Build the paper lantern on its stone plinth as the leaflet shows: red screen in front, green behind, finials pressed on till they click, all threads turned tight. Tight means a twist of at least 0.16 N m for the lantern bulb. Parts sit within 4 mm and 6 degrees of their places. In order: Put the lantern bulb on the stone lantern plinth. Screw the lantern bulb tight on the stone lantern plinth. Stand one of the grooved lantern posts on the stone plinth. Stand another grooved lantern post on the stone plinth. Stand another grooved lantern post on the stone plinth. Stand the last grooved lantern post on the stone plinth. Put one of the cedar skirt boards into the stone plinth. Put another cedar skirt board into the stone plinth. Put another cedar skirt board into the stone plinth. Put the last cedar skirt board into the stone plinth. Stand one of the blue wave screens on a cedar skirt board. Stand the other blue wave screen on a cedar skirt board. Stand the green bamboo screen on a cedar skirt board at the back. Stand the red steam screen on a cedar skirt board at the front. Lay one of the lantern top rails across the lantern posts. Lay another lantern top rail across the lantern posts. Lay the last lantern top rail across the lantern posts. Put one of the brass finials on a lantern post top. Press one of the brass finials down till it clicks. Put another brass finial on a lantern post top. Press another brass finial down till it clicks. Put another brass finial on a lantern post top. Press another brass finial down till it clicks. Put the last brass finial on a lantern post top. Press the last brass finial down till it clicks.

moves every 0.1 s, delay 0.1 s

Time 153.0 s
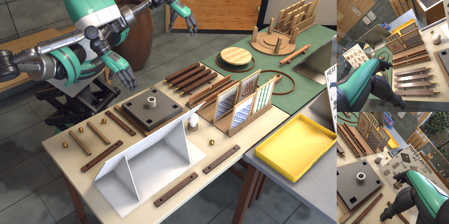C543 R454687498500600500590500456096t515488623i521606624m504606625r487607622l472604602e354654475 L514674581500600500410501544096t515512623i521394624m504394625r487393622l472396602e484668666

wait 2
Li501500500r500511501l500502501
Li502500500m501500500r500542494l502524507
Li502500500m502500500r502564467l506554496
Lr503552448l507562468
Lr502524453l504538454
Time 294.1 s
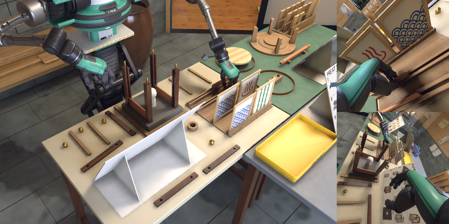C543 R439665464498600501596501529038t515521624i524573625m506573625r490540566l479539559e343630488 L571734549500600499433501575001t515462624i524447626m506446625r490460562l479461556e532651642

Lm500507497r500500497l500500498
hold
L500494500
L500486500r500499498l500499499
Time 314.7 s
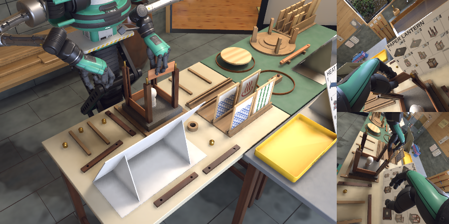C543 R439665464498600501596501529038t515521624i524573625m506573625r490540566l479539559e343630488 L489672499502600494427506568000t516462625i525447626m507446625r490457556l478459551e526622583

hold
hold
hold
Lt503480493
hold
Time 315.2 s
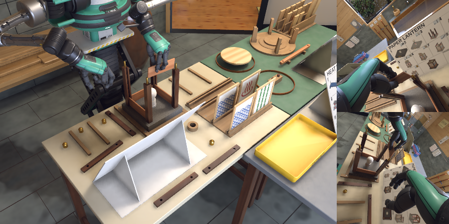C543 R439665464498600501596501529038t515521624i524573625m506573625r490540566l479539559e343630488 L489670498502600494427506568000t516462625i525447626m507446625r490457556l478459551e526621583

L500501501
hold
L500500500
hold
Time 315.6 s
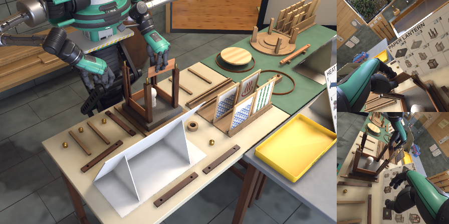C543 R439665464498600501596501529038t515521624i524573625m506573625r490540566l479539559e343630488 L489670499502600494426505568000t515462625i525447626m507446625r490457556l478459551e526621583

hold
L500502500502501498500
L499505500504502496500e496495495
L499506499505502495500
L499505498504502496500
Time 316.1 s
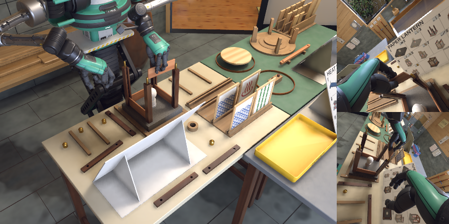C543 R439665464498600501596501529038t515521624i524573625m506573625r490540566l479539559e343630488 L489671499506600498428506569000t515462625i525447626m507446625r490457556l478459551e525620582

L499504499503501497500
hold
hold
L500500501
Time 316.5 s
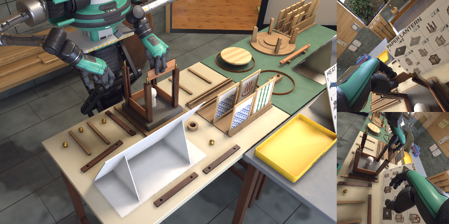C543 R439665464498600501596501529038t515521624i524573625m506573625r490540566l479539559e343630488 L489673498509600501429506570000t515462625i525447626m507446625r490457556l478459551e523620579

L500501501
L500504500
L500507500
L500508500500500499500i497510496
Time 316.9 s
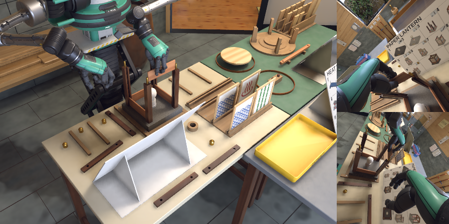C543 R439665464499600501596501529038t515521624i524573625m506573625r490540566l479539559e343630488 L489674498509600501429506570000t515462625i525447626m507446625r490457556l478459551e524620580

L500508500
L500507500
L500507500
hold
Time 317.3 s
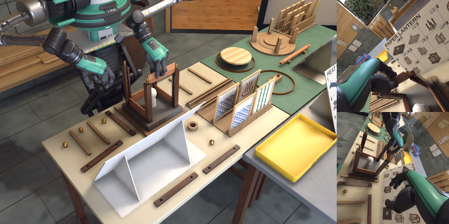C543 R439665464499600501596501529038t515521624i524573625m506573625r490540566l479539559e343630488 L489677498510599501429506570000t515461625i525447626m507445625r490457556l478459551e523622579

hold
L500500501
hold
L500502500
L500510500
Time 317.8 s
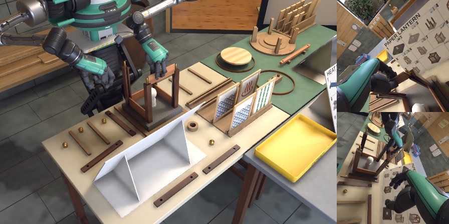C543 R439665464498600501596501529038t515521624i524573625m506573625r490540566l479539559e343630488 L489678498510599501429506570000t515461625i525447626m507445625r490457556l478459551e523622579

L500520500
L500532500e499512497
L500539500e498515496
L500544501e498520497
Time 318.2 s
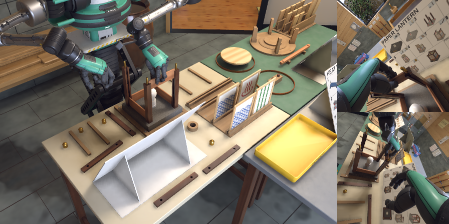C543 R439665464499600501596501529038t515521624i524573625m506573625r490540566l479539559e343630488 L489686498510599501429506570000t515461625i525447626m507445625r490457556l478459551e523626578

L500544500e497521497
L499545500e495521496
L499544501e495522497
L500543501500501501500e494521497
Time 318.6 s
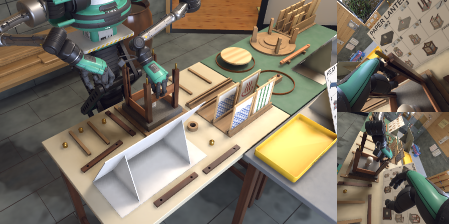C543 R439665464498600501596501529038t515521624i524573625m506573625r490540566l479539559e343631488 L489705498510599501429506570000t515461625i525447626m507445625r490457556l478459551e522634576

L500543500t502480492i497509496
L500536500500500500500
L500527501
L500514500
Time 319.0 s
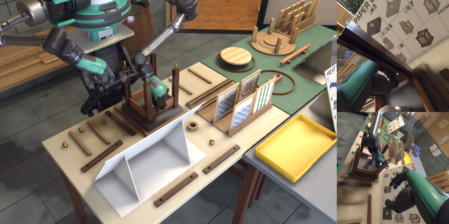C543 R439665464498600501596501529038t515521624i524573625m506573625r490540566l479539559e343630488 L489722498509600502429505571000t515461625i524446626m507445625r490457556l478459551e519643575

hold
hold
hold
hold
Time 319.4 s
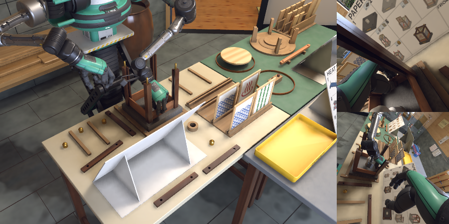C543 R439665464499600501596501529038t515521624i524573625m506573625r490540566l479539559e343630488 L489726498510600502429506571000t515461625i524446626m507445625r490457556l478459551e518646575

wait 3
Lt501490497i499505499m499505498
Lt500499500i500501500m500501500
Lt500501500i500499500m500499500
L501498500t500501500i500498500m500498500
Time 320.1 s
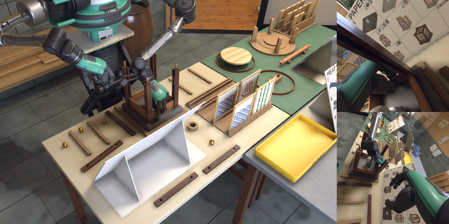C543 R439665464498600501596501529038t515521624i524573625m506573625r490540566l479539559e343630488 L489726498510600502429506571002t515463625i525446627m507445626r490457556l478459551e518646575

L501490500t500501499i500497499m500498499
L500480500t500502499i500497499m500497499e504487500
L500467500t500508499i499491499m500492500r500502504l500500502e506481501
L500457500t500510500i499489500m500490501l500501503e508476503
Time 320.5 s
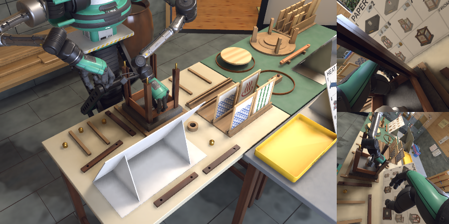C543 R439665464498600501596501529038t515521624i524573625m506573625r490540566l479539559e343630488 L489722498510600502429506571006t515464625i525443626m507442625r490457556l478459551e519643575

L499451500t500508500i499492500m500493501r500502507l501502506
L500450500t500503500
L500452500r500500504l500500503
L501457500r500500502l500500502e504478504
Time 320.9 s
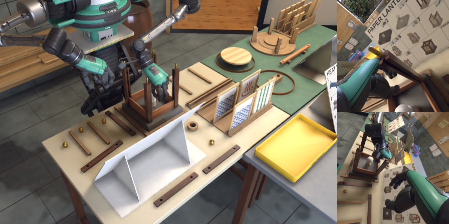C543 R439665464498600501596501529038t515521624i524573625m506573625r490540566l479539559e343631488 L489703498510600501429506571025t515473624i523434626m507433626r490459562l479461556e522634577

L504468499r500500502l500500502
L511481497500501500500r500500502l501501502
L525493495500502501500l500500501
L540499494500502501500l500500501
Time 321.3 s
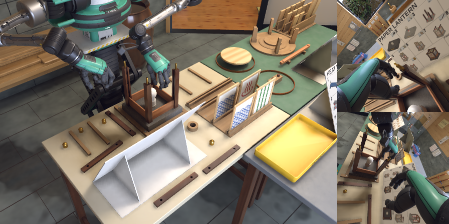C543 R439665464499600501596501529038t515521624i524573625m506573625r490540566l479539559e343631488 L491689498510600501430506571024t515473624i523433626m507433626r490459565l479461559e524627579

L554503495500503502500
L562504497500504502500e516500528
L565505502500504502500e516499532
L564504506499504502500e514501531
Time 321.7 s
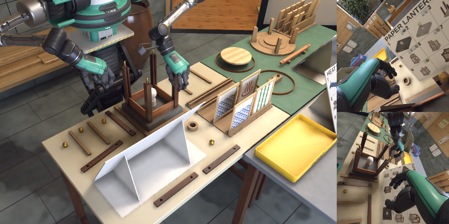C543 R439665464499600501596501529038t515521624i524573625m506573625r490540566l479539559e343630488 L512690495507600502433504574024t515473624i523433626m507433626r490459566l478461560e530627589

L563504512499505503500e513503532
L562503516500506503500e511503532
L561502520500506503500e509503531
L559501521500506503500e507501527
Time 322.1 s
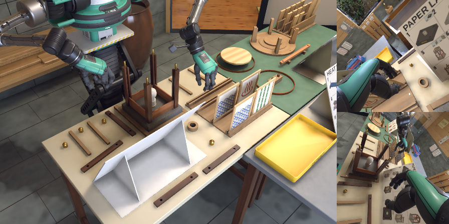C543 R439665464499600501596501529038t515521624i524573625m506573625r490540566l479539559e343630488 L538691500503600501438501579024t515473624i523433626m507433626r490459566l478461560e535628602

L552501519499505502500
L542500514499504502500
L527503508
L514506504
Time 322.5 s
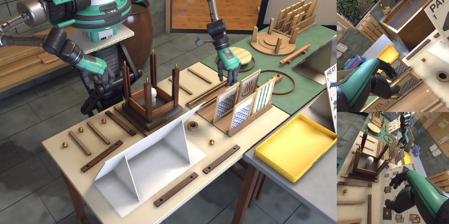C543 R439665464498600501596501529038t515521624i524573625m506573625r490540566l479539559e343631487 L560692508499600501444499583024t515473624i523433626m507433626r490459566l478461560e537629611

L505506502
L501502500500500500500
hold
hold
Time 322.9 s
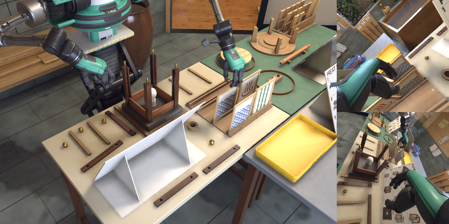C543 R439665464498600501596501529038t515521624i524573625m506573625r490540566l479539559e343631487 L564694508499600501445499584024t515473624i523433626m507433626r490459566l478461560e537630612

L499509500
L499518500
L499524500
L500522500
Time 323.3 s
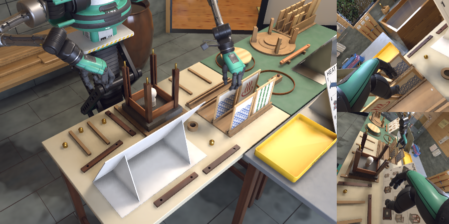C543 R439665464498600501596501529038t515521624i524573625m506573625r490540566l479539559e343631487 L564699508499600501445499583024t515473624i523433626m507433626r490459566l478461560e537632611

L500514500
L500504500500500499500
hold
hold
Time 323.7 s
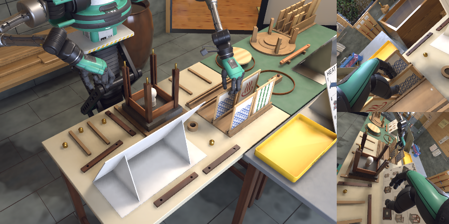C543 R439665464498600501596501529038t515521624i524573625m506573625r490540566l479539559e343631487 L564704508500600501445499584024t515473624i523433626m507433626r490459566l478461560e537634610

Lt501493500i498503500m498504500
Lt502486497i498507498m498507497
Lt502485496i499507498m498507497
Lt502485496i500507498m499507497
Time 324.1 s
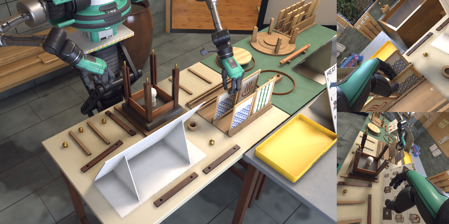C543 R439665464498600501596501529038t515521624i524573625m506573625r490540566l479539559e343631487 L564703508500600501445499584011t516464623i522438625m505438624r490459566l478461560e537634610

Lt502488497i500507498m500507497
Lt501488496i499507497m500507496
Lt501485494
Lt501483492m500506497
Li500507498
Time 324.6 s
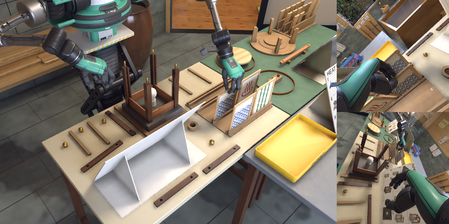C543 R439665464498600501596501529038t515521624i524573625m506573625r490540566l479539559e343631487 L564703508500600501445499583000t517457622i522440624m504443622r490459566l478461560e537634610

Lt501484492
Lm501507497
hold
L500499500
L500491500
L500482500500501500500
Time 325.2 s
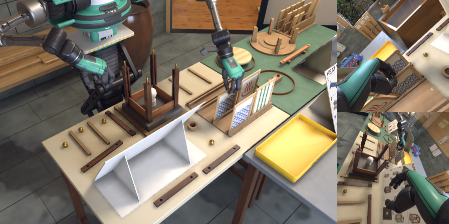C543 R439665464498600501596501529038t515521624i524573625m506573625r490540566l479539559e343631487 L564703508500600501445499584000t517455621i522439624m505442622r490459566l478461560e537634610

L498478500500503500500e501489502
L494478500500506500500
L487474500500512501500
L481471501500518501500
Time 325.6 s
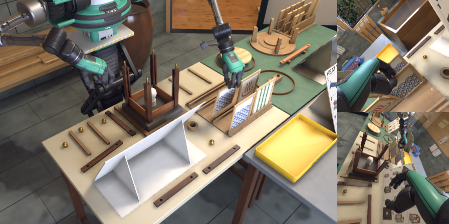C543 R439665464499600501596501529038t515521624i524573625m506573625r490540566l479539559e343630488 L563695508500600501449499586000t517455621i523439624m505442623r490459566l478461560e537631612

L477466503500521501500
L474463506499523502500
L474462510499525502500
L474463513499525501500
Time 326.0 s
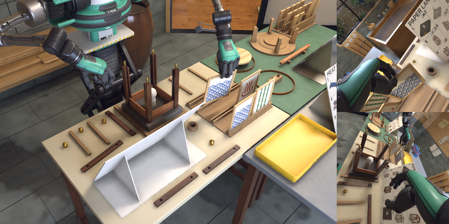C543 R439665464498600501596501529038t515521624i524573625m506573625r490540566l479539559e343631488 L552680510498600500480499598000t517455621i523439624m505442623r490459566l478461560e538627618

L473464515500525501500e500491513
L473465516500524501500e500491509
L472465516500524502500e500493507
L471466517500524502500e500495505
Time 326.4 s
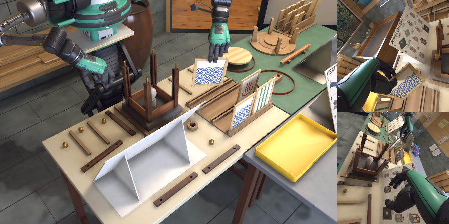C543 R439665464499600501596501529038t515521624i524573625m506573625r490540566l479539559e343630488 L542667515498600500511500599000t517455621i523439624m505442623r490459566l478461560e538624622

Re500498500 L469466517500524501500e499493504
L467466516500523501500
L465467516500523501500
L463469515501522501500
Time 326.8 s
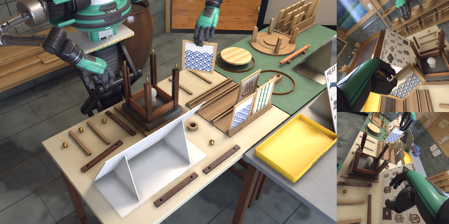C543 R439665464499600501596501529038t515521624i524573625m506573625r490540566l479539559e343630488 L529652522498600500544501590000t517455621i523439624m505442623r490459566l478461560e538621624

L461468512500521501500
L459470510500521502500
Re500501500 L457473508500521502500e498489485
L457476506501519501500
